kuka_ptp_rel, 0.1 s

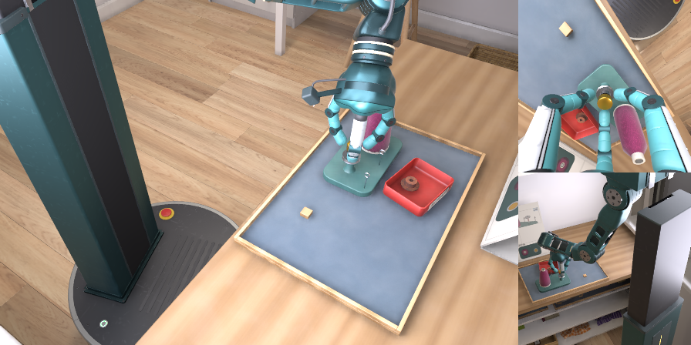R joints -11 16 67 -39 -90 -79, 460 5 850, -1 0 -100, -5 100 0, 34, tips 0 -25 152, 22 13 153, -22 13 153. Torso joints 831. Base. Camera 473 -587 1368, -21 67 -72, 96 29 -1

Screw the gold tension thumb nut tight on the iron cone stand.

PTP_REL {A1 0.57, A2 -2.64, A3 3.60, A4 1.19, A5 7.05, A6 -10.12}
GRIP(34.0)
